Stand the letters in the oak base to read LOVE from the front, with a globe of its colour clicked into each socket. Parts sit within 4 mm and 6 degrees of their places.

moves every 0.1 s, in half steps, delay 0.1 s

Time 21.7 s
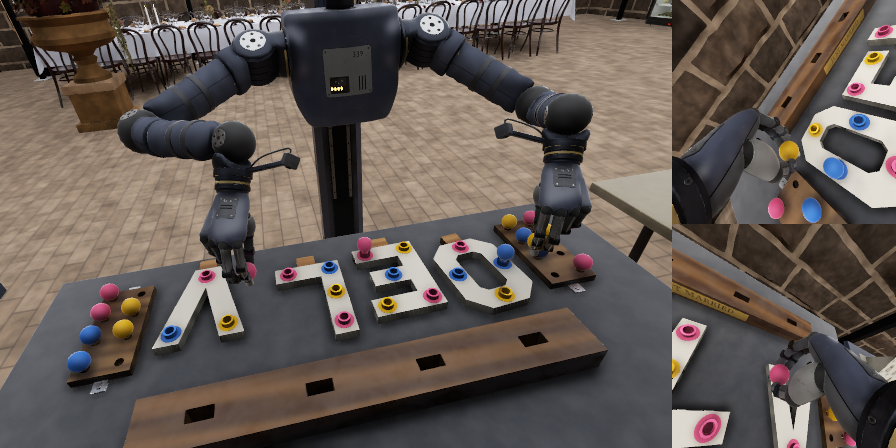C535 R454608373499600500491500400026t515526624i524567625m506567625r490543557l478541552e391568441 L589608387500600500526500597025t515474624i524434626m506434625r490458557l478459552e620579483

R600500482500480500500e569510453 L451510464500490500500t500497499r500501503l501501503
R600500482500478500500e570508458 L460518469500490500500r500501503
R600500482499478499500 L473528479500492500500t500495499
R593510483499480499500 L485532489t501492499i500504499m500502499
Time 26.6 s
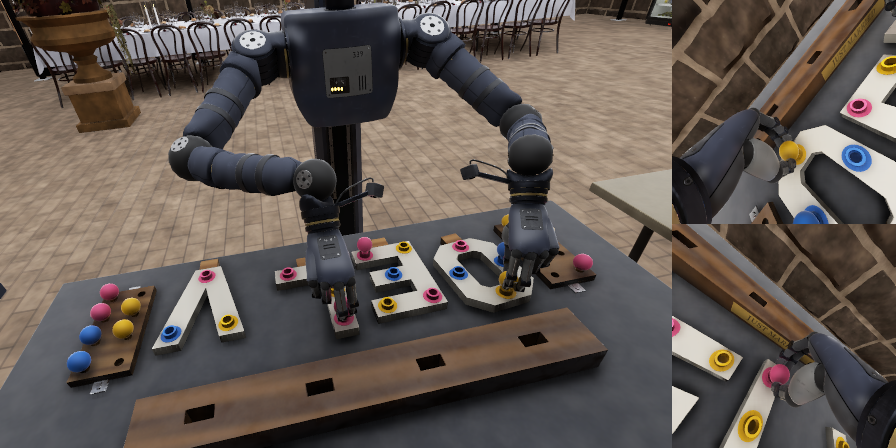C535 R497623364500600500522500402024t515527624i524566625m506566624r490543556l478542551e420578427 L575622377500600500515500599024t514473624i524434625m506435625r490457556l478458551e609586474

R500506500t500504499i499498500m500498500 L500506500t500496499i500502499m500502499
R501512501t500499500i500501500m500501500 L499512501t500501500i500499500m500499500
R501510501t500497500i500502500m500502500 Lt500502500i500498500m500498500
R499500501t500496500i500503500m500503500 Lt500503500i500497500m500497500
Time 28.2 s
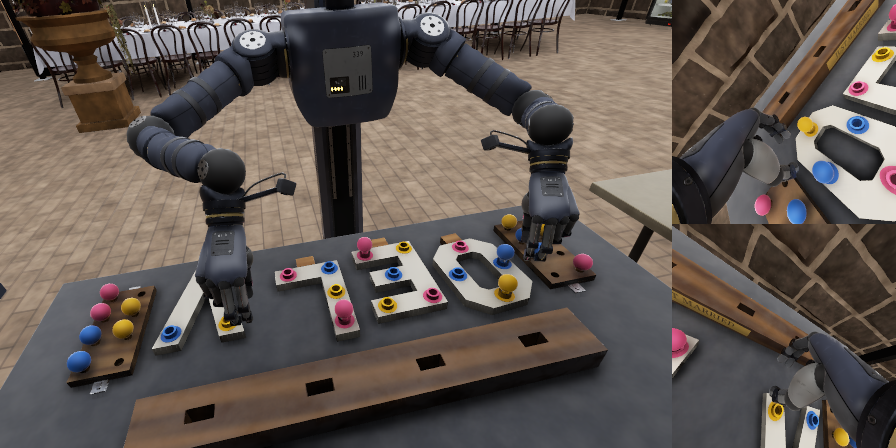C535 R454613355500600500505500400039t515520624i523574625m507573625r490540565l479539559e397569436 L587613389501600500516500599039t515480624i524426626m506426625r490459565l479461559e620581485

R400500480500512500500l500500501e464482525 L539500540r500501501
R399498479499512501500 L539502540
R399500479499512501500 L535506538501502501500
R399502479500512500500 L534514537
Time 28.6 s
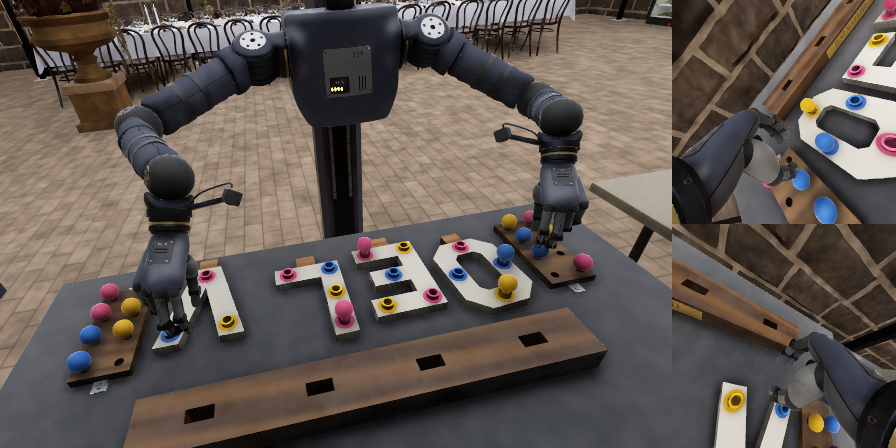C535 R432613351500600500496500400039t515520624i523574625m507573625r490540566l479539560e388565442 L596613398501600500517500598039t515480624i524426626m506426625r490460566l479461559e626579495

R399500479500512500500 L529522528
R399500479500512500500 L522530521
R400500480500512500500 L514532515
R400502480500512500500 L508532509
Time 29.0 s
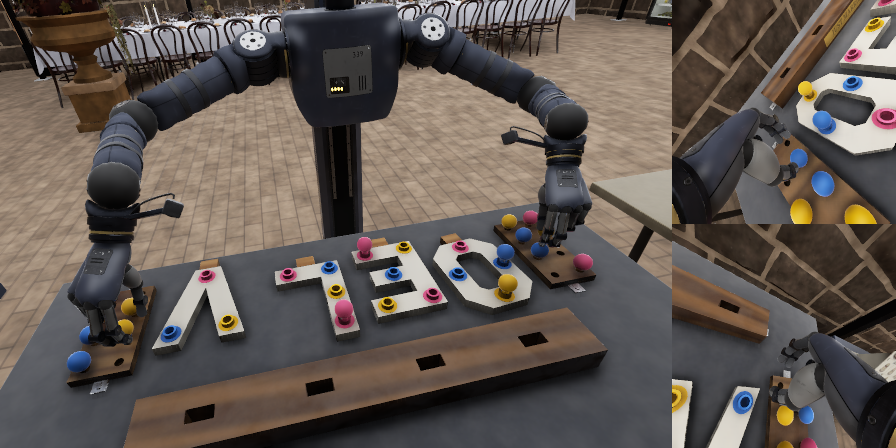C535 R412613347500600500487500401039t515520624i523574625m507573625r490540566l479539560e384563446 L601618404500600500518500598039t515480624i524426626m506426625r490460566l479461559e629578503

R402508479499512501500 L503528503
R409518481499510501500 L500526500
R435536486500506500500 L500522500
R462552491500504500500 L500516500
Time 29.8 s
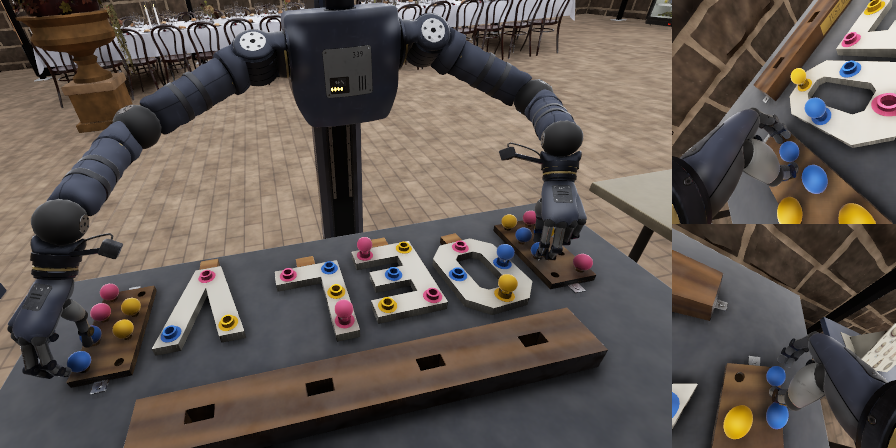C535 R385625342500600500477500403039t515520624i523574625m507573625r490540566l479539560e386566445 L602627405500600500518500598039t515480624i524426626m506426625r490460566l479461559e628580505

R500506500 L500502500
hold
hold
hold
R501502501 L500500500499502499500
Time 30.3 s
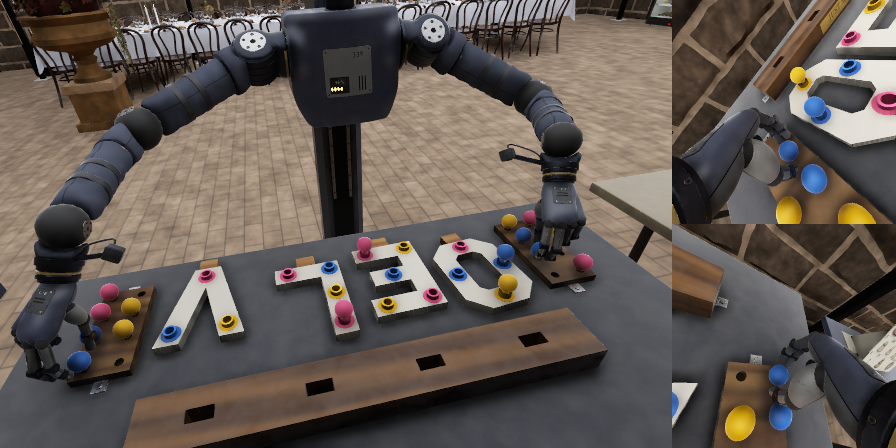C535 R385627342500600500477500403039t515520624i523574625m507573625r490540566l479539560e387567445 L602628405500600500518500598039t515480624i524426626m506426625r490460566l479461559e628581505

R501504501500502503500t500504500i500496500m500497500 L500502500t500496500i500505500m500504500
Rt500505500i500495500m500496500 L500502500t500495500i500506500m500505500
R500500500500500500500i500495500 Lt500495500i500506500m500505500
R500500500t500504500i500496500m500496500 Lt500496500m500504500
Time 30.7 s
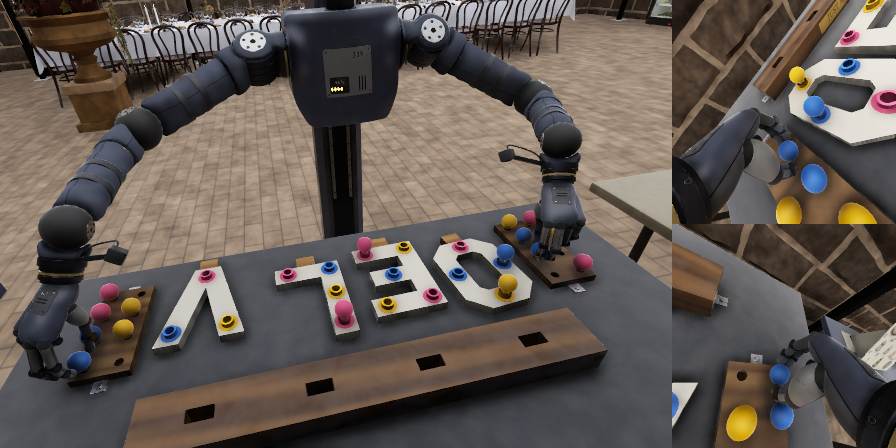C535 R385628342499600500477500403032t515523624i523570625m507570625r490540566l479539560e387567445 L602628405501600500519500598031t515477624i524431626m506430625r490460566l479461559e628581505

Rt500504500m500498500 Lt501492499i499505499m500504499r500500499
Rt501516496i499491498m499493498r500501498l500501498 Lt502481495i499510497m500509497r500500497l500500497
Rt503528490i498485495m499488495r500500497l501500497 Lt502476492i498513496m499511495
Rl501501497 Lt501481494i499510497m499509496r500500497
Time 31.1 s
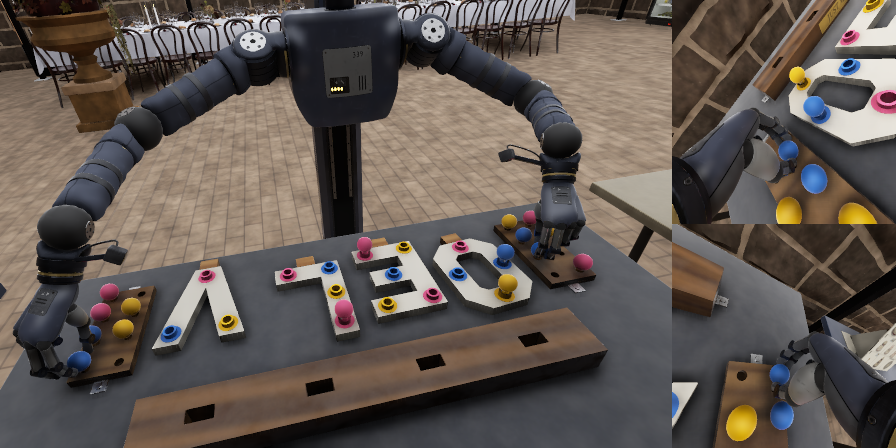C535 R385628342499600500477500403025t515528624i524568626m506567624r490540565l478539559e387567445 L602628405501600500519500598025t515473624i524434625m506433625r490460564l479461558e628581505

Rt503522493m500490497r500500497l501501497 Lt501484496i499509498m500509497r500500497l501499498
Rt502516495i499489497m500492498r500500497 L500498500t501487497i499508498m500507498l501499498
R500496500t501510497i500492498m500495499r500500497l500500498 L500496500t501489498i499507499m500506499r500500497l501499498
R500480500t501507498i500494499m500497499r500500497l500500498 L500490500t501492498i499505499m500504499r500500497l500500498
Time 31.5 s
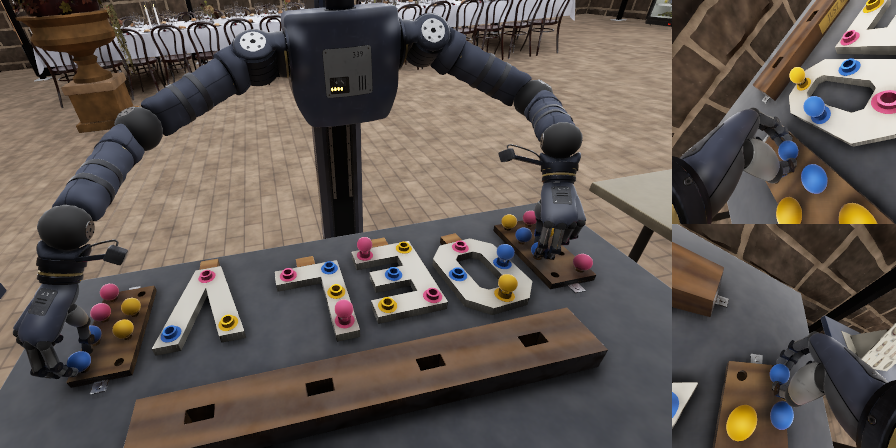C535 R385628342499600500477500403024t515528624i524567625m506566625r490540561l479540555e387567445 L602628404501600500519500598024t515473624i524434625m506433625r490460561l479460555e628581505

R500460500t501505499i499495499m500498500l500500498 L500482500t501494498i499504499m500503499l500500498
R501436501500498500500t501505499m500499500r500501498l500501498 L501474501t500495499i499503499m500502499r500499498l500500498
R508422506500494500500 L501468501t500496499i500502499
R535428520500490500500r499501499 L499458501m500501500r500498500l500500501
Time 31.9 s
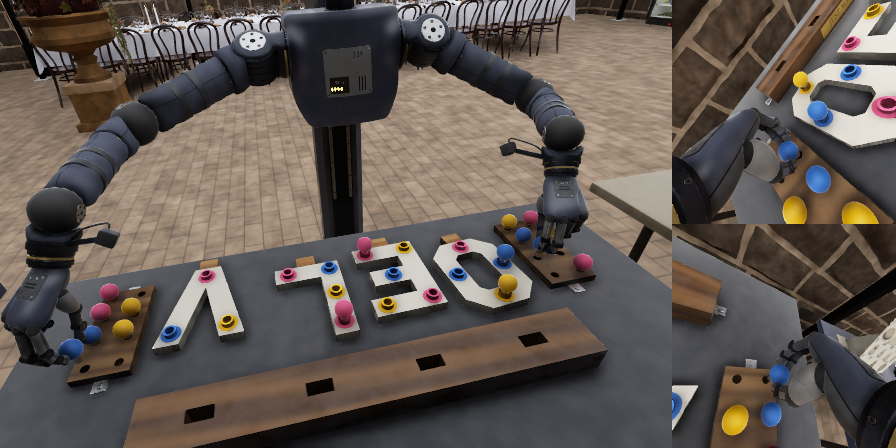C535 R386617342499600500478500402026t515526624i524567625m506567625r491541558l479541553e385564446 L602623404501600500519500598026t515474624i524434625m506433625r490460558l479459553e629579505

R562448535501488499500r499502499 L497448500m500502500r500499501
R579474547501488499500t501507499m500498499 L489446497500498500500t501493499i499503500
R586492552500488500500t501508499i499494499m500497499r500501499l500501499 L478450493t501492499m500504499r500500499l500500499
R590502551500488500500t501510498r500501499 L462464488i499504499r500499499l500499499
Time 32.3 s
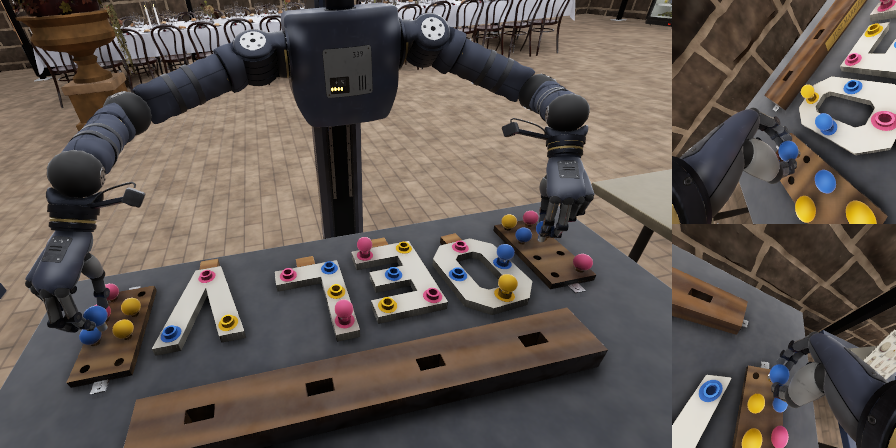C535 R400608350499600500487500401026t515526624i524567625m506566625r490542557l479541552e380560451 L600612404501600500518500598026t515474624i524434625m506433626r490458559l478459554e630577503

R588502549501488499500 L450478484501498501500t500494499
R587502550501488499500t501508498m500498499r500501499l500500499e496494504 L444492483t500496499i500503499m500503499l501500500
R587500550501490499500t501505499i500496499m500499500 L443498485500498500500t500497499i500502500m500502499r500501501l501501501
R590500551501488499500t501504499r500499501l500499501 L443498485r500501502l501501502e482510465
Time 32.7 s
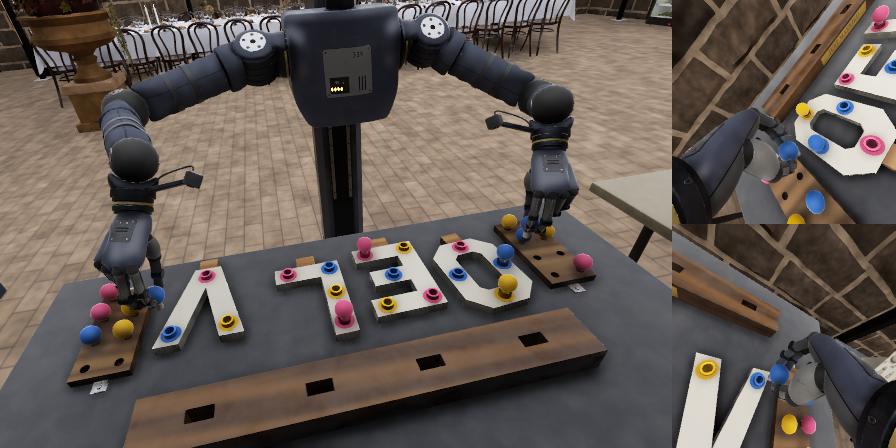C535 R419608361499600500495500400025t515527624i523567626m506567625r490543556l478542551e377559454 L589608401500600501517499599026t515474625i524434625m506433626r490458558l479459553e627578496

R590502551501488499500t501503499i500497499r500499502l501499502 L444500483t500497500i500501500m500501500r500501503l500501503
R588500549500488500500m500500499r500499503l501499503 L443500482r500501503
R587500550500488500500 L441500483499498501500t500498500l500501502
R587500550501488499500t501507499i499495499m500498499 L443500485r500500502
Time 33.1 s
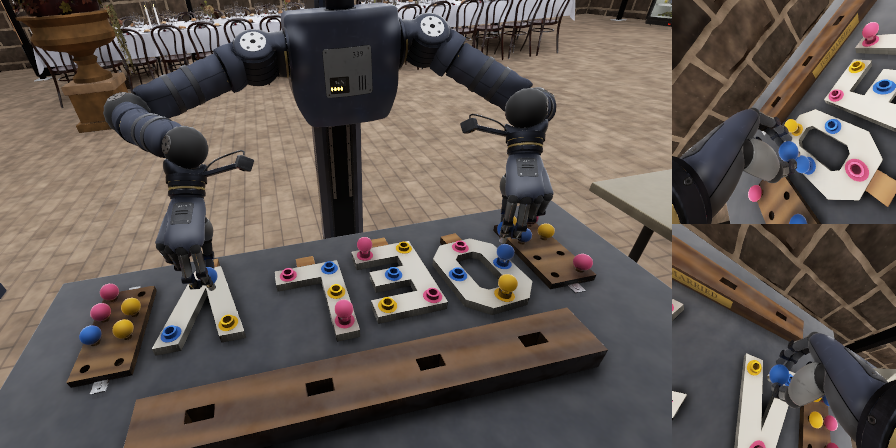C535 R437608370499600499503499400026t515526624i524567625m506567625r490542558l479541553e379561453 L578608398500600500516500599027t515475625i524434626m506433626r490459561l479460555e622581488

R588500552501488499500t501511497i499493498m500496499r500500499l500500499 L444500483500498500500l500500502
R588500552500488500500t502516496i499491497m500494498r500500498 L444502483r500500502
R587500550500488500500i499491498l500501498e535520468 L445506485
R588500549503488500500t502514497m500495499r500501498e540520463 L452514487
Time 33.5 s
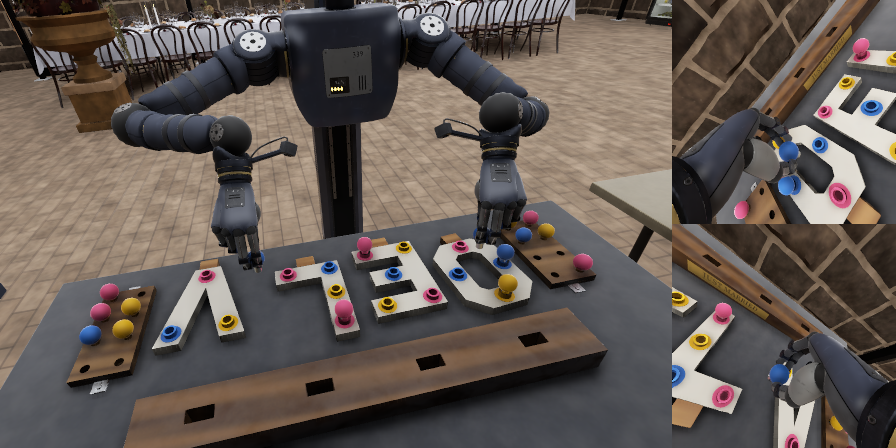C535 R459608383500600499513499401024t515527624i524567625m506566624r490542558l478541553e384565448 L564609394500600500515500599027t515475625i524434626m506433626r490459564l478460558e615584480

R588500549501488499500l500501498e547522462 L462520488500498500500
R588502552500488500500t501510498i498493498m500497499r500501498e550524462 L475526493
R586504552500488500500t501506499i499495499m500499500 L486530497
R575516543500490500500t501504499i499496499r499500500l501500501 L493526498
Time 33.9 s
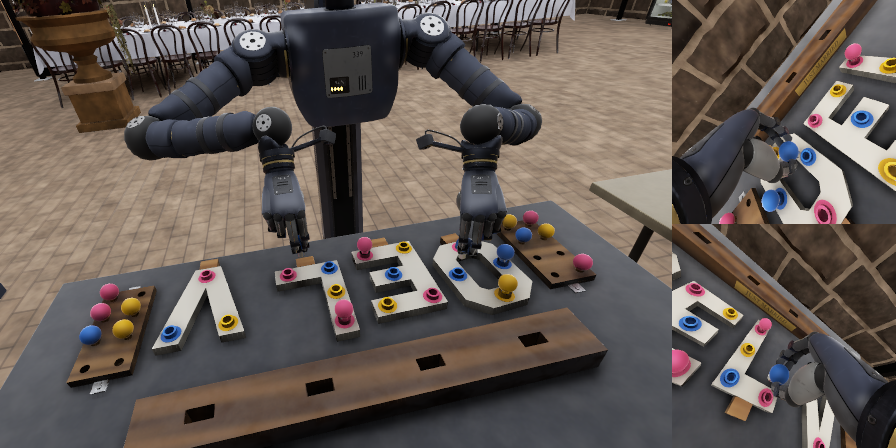C535 R478609394500600500522500402025t515527624i524567625m506566625r490543556l478542551e393570439 L557613392500600500514500599027t515475625i524434626m506433626r490459564l478460558e610587476

R559532532500492500500t501503499i500497499m500501500r500499502l501499502 L499520501
R533540518r500499503l501499503 L500514500
R511538509501496499500r500499503 L500508500
R501526501t501505499i499496499m500498499 L500504500
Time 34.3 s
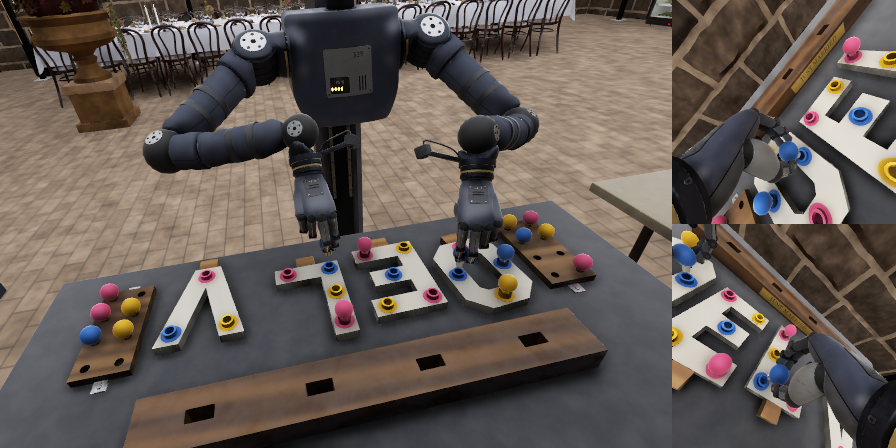C535 R489615400500600500527500404026t515526624i524567625m506567625r490542558l479541553e403577435 L556618392500600500514500599027t515475625i524434626m506433626r490459564l478460558e609589477

R499516501500500500500t501509498i499494499m500496499r499500500 L500504500
Rt501511498i499493499r500501498l500500498
hold
Ri499493498r500501497l500501498
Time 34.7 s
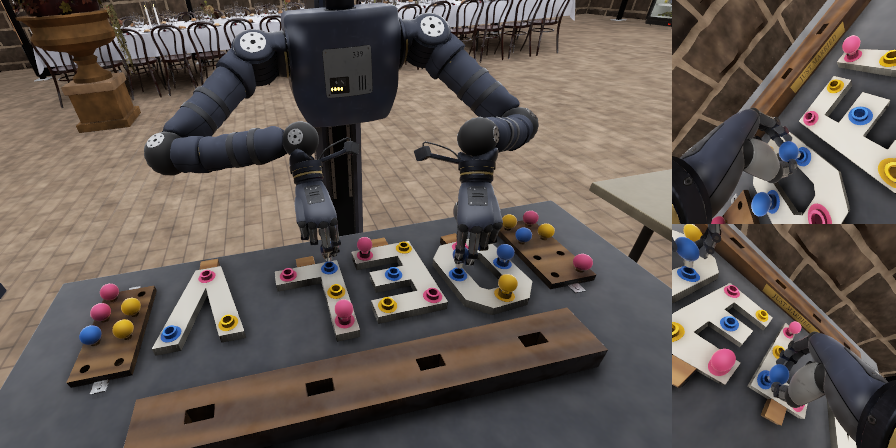C535 R489618400500600500527500404025t515527624i524567626m506566625r490542558l478541553e402579437 L556618392500600500514500599027t515475625i524434626m506433626r490459564l478460558e609589477

Rt501508498i499494498
R499500499t501504499i499496499m500499500r500500499
R500508497t501503499r500499501l501500501 L500508503
R500516497r500499502l501499502 L500516503
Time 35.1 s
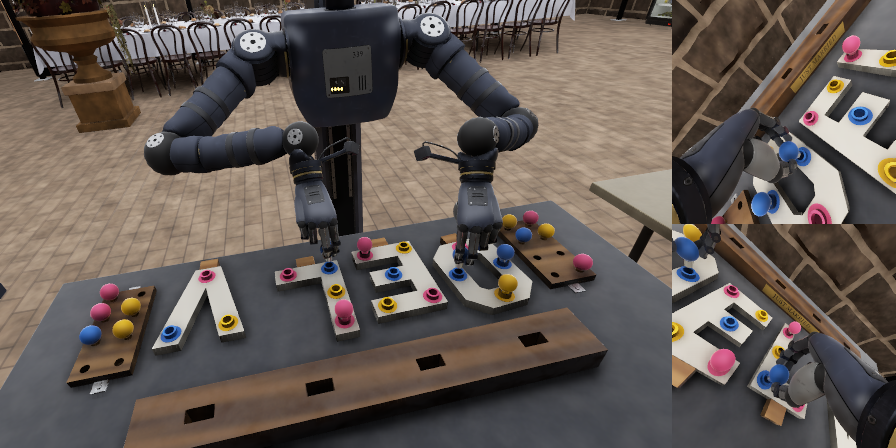C535 R489618400500600500527500404025t515526624i524567625m506566625r490543556l478542551e402579437 L556618392500600500514500599027t515475625i524434626m506433626r490459564l478460558e609589477

R500520500r500499503 L500518500
R501518501t501506499l500499502 L500516500
R500512500r500500501l500500501 L500514500
R500508500t501507499i499495499r500500499 L500510500
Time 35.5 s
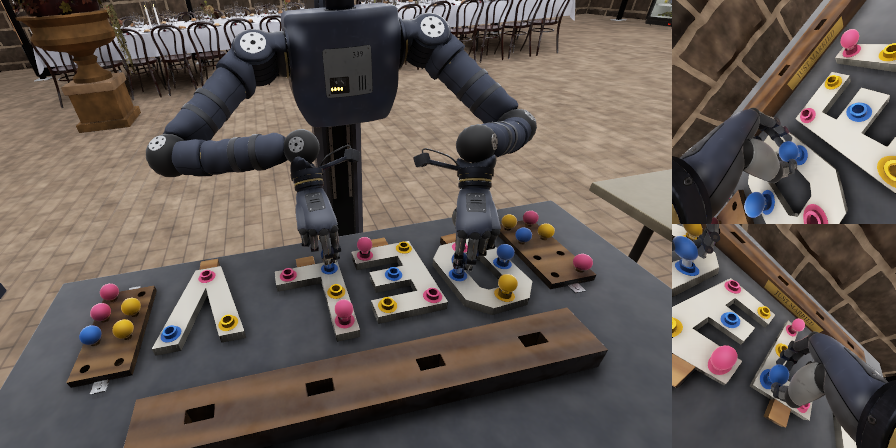C535 R489623400500600500527500404026t515526624i524567626m506566625r490542559l478540554e402580437 L556622392500600500514500599027t515475625i524434626m506433626r490459564l478460558e608591478

Rl500500499
Rt501506499
Rt501505499i500496499
Rt501504499l501500500
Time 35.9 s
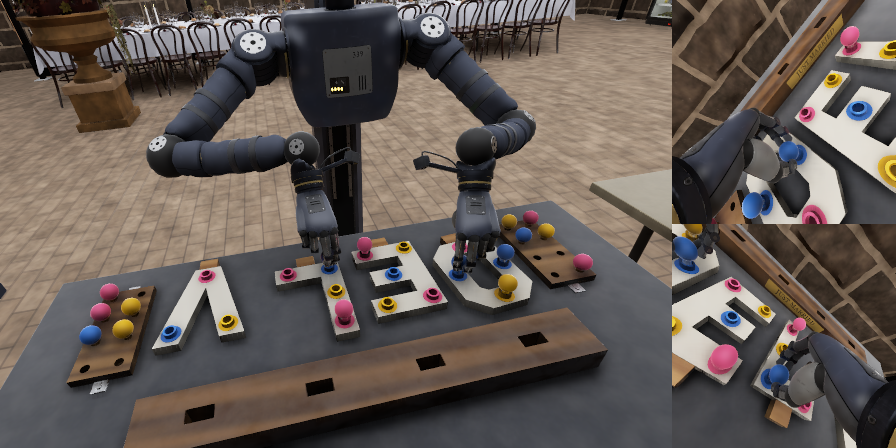C535 R489623400500600500527500404026t515526624i523567626m506566625r490542558l478540553e402581438 L556623392500600500514500599027t515475625i524434626m506433626r490459564l478460558e608591478

R500502500t501507499i499495499r500500502l501500501 L500502500t501495499i499502500m500502499
R500508500t502518495i498490497m500493497 L500508500t502484496i499507498m500507497r500500499l501500499
R500514500t503530489i498484495m499487495r500500501 L500516500499500499500t503472490i498514495m500513494r499500497l501500498
R500520500t504535486i498481494m499485494r500501498l500501499 L500522500t504465485i497518493m500517492
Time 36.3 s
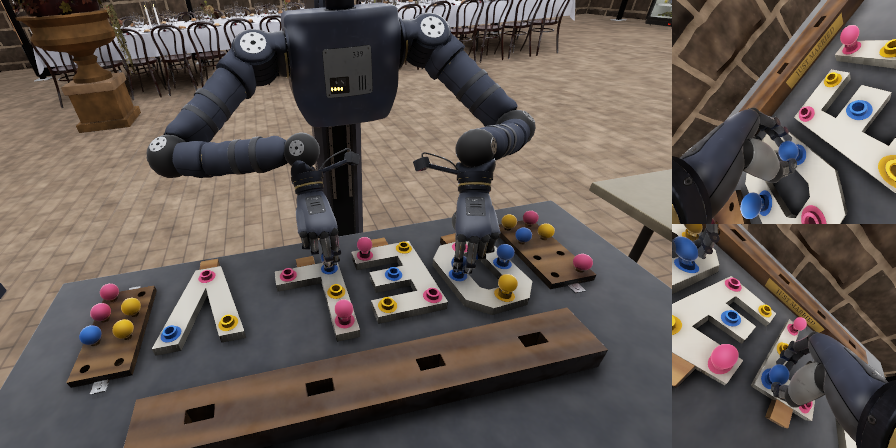C535 R489624400500600500527500404024t515527624i523567625m506565624r490542560l479540554e402581438 L556624392500600500514500599024t515474624i524435625m506434625r490459564l479460557e608591479

R500530500500500500500t505538483i498479492m499484493l500501498 L501532501500500500500t504464485i497518494r500500497l500500498
R500536500t506541480i497477491m500482492r500501497 L500538500t505462482i497519493m499518492r500500497l500500498
R499540499t506542479l500501498 L501544499t505460481i497521492m499519492l500499498
R500542497t506540481i496478492 L501546499t505461482i497520493r500499497l501499498
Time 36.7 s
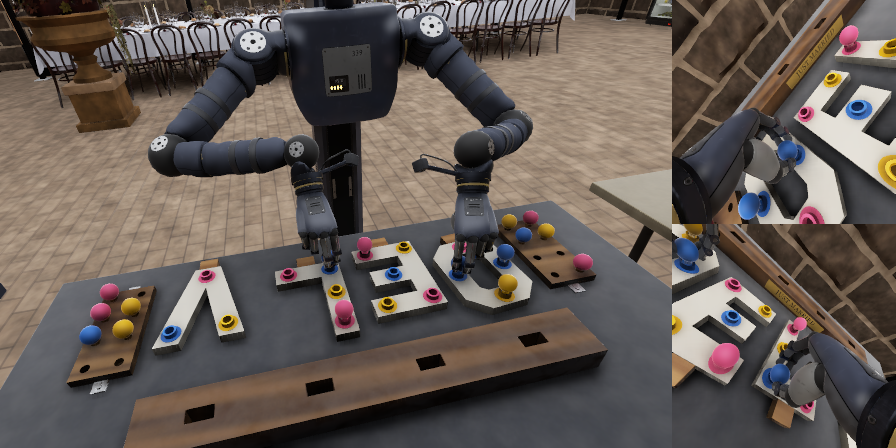C535 R489625400501600498527498404022t515528624i524566625m506565624r490542558l478541552e402582439 L556625392500600497514503599023t514472624i524435625m506434624r490459560l479460555e608592479

Rt505538483i497479493m498483493 Lt505462483m500518493l501499498
Rt505536484i497480493m498484493r499501499 Lt505464484i497519493r500499498l500499498
Rt505535486i498481494m499485494 Lt505465486i497518494m500517494r500499498
R499538499t504530489i497484495m500488496 L501540499t504470489i497515495m500515495l500499498
R499522499t504526491i498486496m500490497e499498499 L501524499t504474491i497513496m500512496r499499499
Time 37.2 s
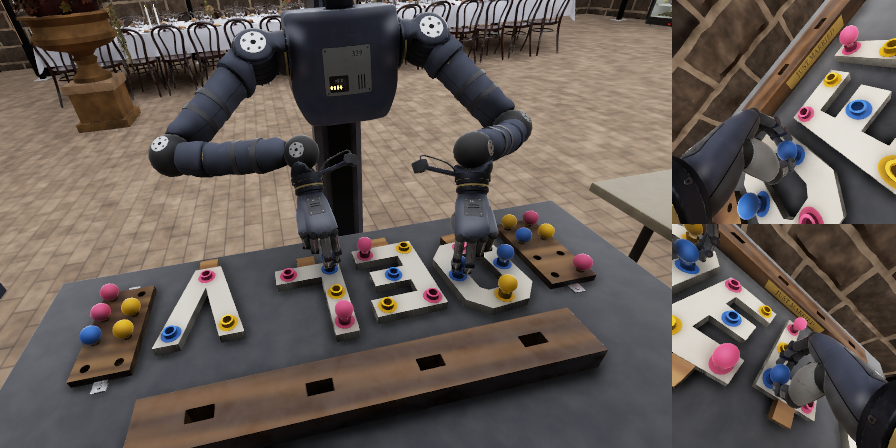C535 R489625400501600497527497404023t514528623i524566625m505565624r490543556l478542551e402582439 L556625392500600496514503599022t514472623i524435625m506434624r490458557l478459552e608593480

R499506499t503523492i498487496m500491497 L501508499t503477493i498511497m500511497
R499496499t503521494i499488497m500492497 L503496500t503480494i498510497m500510497
R500490500t503520494i498489497 L501490501t503481495m500509497e507486496
R500486500m500493497 L500488500t502483495i498509498m500508497e504488496
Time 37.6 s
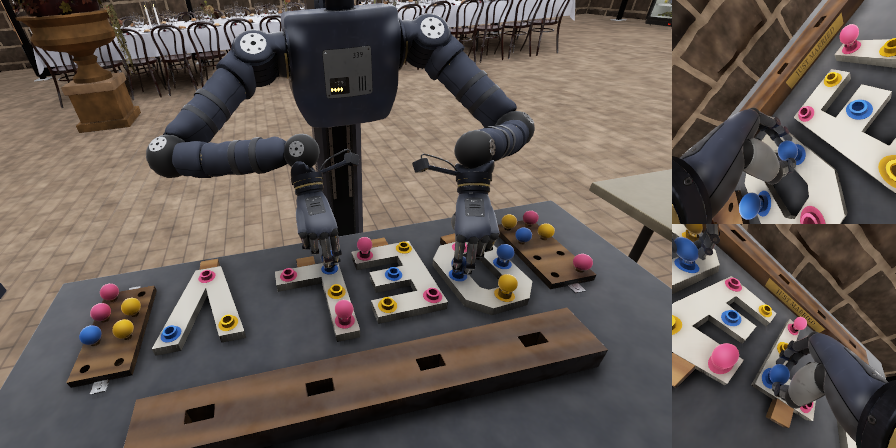C535 R489625400500600500527500404023t514527624i524566625m506565624r489543556l478542551e402581438 L556624392500600499514501599023t514473624i524435625m506434625r490458556l478458551e608592479

R501488501t502513497i498493498m500496499 L500486500t502483495i499508498
Ri499492498
R500498500t502516496i499491498m500494498
Lt502481495i498509498
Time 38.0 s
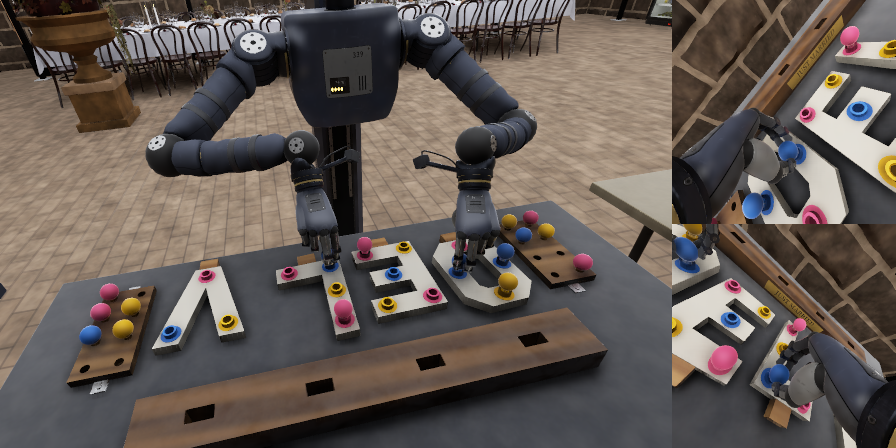C535 R489623400500600500527500404024t515527624i524567625m506566625r489543556l478542551e402580437 L556623392500600499514501599024t514473624i524435625m506434625r489458556l478458551e609591478

Rt501518495i499489497m500493497 Lm500509497
Rt501513497i499492498m500495498 Lt501485496i499507498m500507498
R500504500t500504499i500497499m500498499 L500504500t500495499i500502499m500502499
R500510500t500499500i500501500m500501500 L500510500t500501500i500499500m500499500
Rt500498500i500503500m500502500 Lt500502500i500498500m500498500
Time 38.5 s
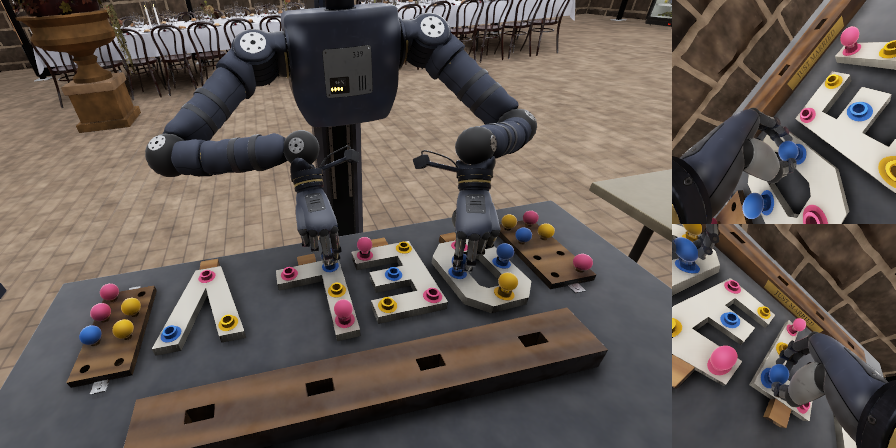C535 R489623399500600500527500404025t515527624i524567626m506566625r489543556l478542551e402580437 L556623392500600499514501599024t514473624i524435625m506434625r489458556l478458551e609591478

R499500501t500497500i499504500m500504500 L501500501t500503500i500497500m500497500
R499480501t500496500i500505500m500505500 L501488501t500504500i500496500m500496500
R493460498500502500500t500495500i500505500m500506500r500498503l501498503 L501476501t500505500i500494500m500495500r500500503l500502504
R467452484500506500500i500503500r500499503l500499503 L508464500500498500500i499495500r500501504l500501503
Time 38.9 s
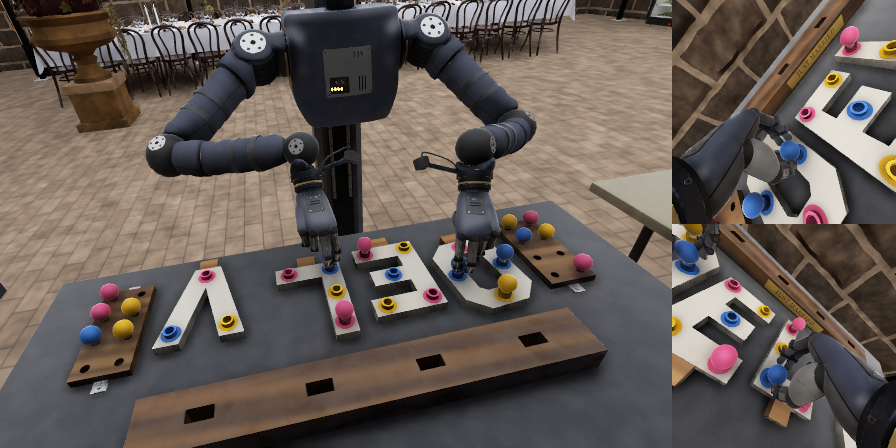C535 R489623400500600500527500404030t515524624i524570626m506569625r489543556l478542551e402580437 L556623392500600499514501599030t514476624i525432625m506431625r489458556l478458551e609591478

R439456472501512501500r500499505l500499504 L521458502500494500500r500502507l501502506
R418472464500514500500r500499503l500499502 L538464503500492500500t501501500r500501504l500501503
R410490461500512500500r501497504l501498504e439464537 L557476502501492501500m501499500r500499504l500500503
R407500458500512500500r501498504e443462539 L568488503500492500500r500500502l500500502
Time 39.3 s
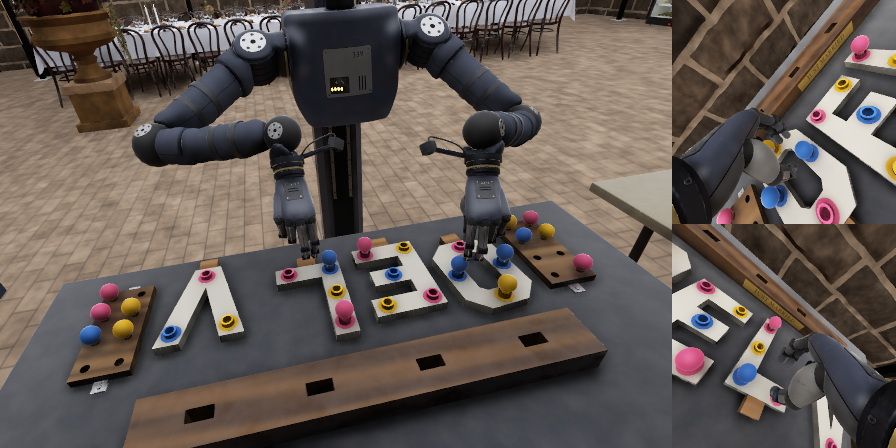C535 R477613394500600500520500402039t514520624i524574626m506574625r490542561l478540555e394573440 L561615392500600499510501599039t514480624i524426626m506427625r490459562l478460556e611587478

R408500456500514500500r500500504l501499504e449464539 L571496503500490500500r500500502
R407500458500514500500r500500502l501500502 L571500503500490500500
R405500459500514500500r500500502 L569500504500490500500r500500501l501500501
R407500458500514500500r500500501 L569500504501490499500r500501501
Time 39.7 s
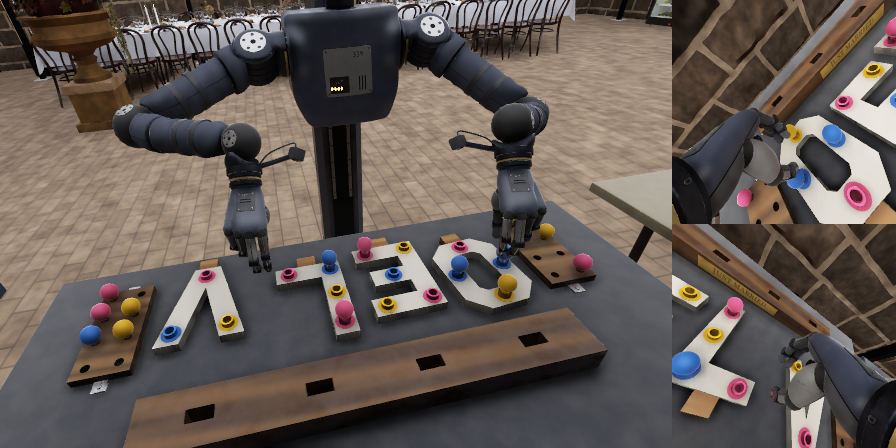C535 R459613386500600500511500401039t514520624i524574626m506574625r490540565l479539559e383566449 L574613392500600499504501600039t515480624i524426626m507426625r490459564l478460558e618584484

R407500458499514501500 L571500503501490499500
R407500458499514501500 L571502503500490500500r500501501l500501501
R407500458500514500500 L569500504500490500500
R407500458500514500500 L569500504500490500500
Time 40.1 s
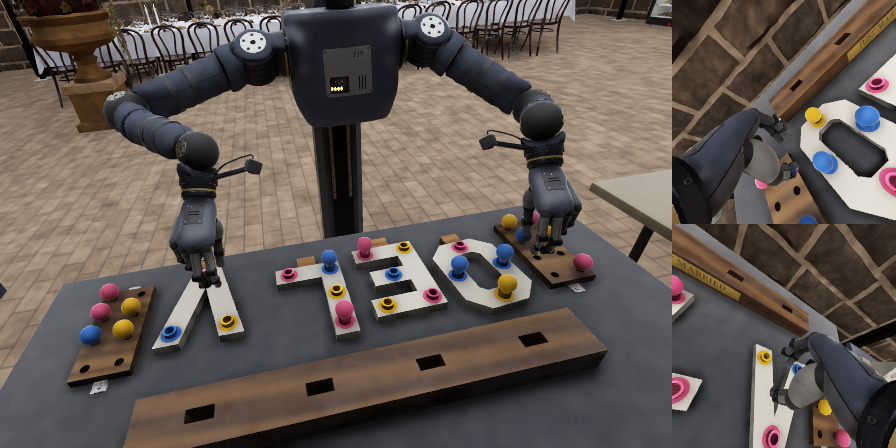C535 R438613377500600500501500400039t514520624i524574626m506574625r490540566l479539559e376560456 L590613393500600500496500600039t515480624i524426626m507426625r490460566l479460559e622582490

R407500458500514500500 L571500503500492500500
R407500458500514500500 L568502503500492500500
R408502459499514501500 L566504504500490500500
R411510459499514501500 L558508504500492500500
